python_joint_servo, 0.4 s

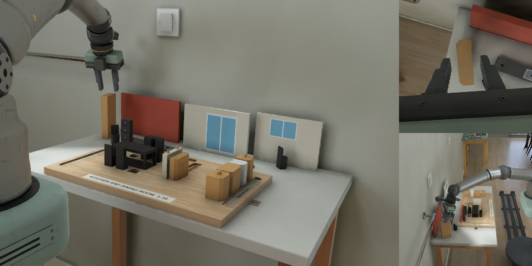R joints -33 64 -9 39 6 57 8, 730 386 170, 31 11 -94, 35 -94 0, 42. Torso joints 529. Base. Camera -236 -490 360, 85 46 -25, 49 -87 5
arm.servo_j([-0.579, 1.125, -0.160, 0.689, 0.101, 0.999, 0.135])
arm.gripper.move(0.042)
torso.move(0.529)
base.move(0.000, 0.000, 0.000)

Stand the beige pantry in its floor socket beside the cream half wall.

arm.servo_j([-0.580, 1.139, -0.161, 0.699, 0.099, 0.972, 0.137])
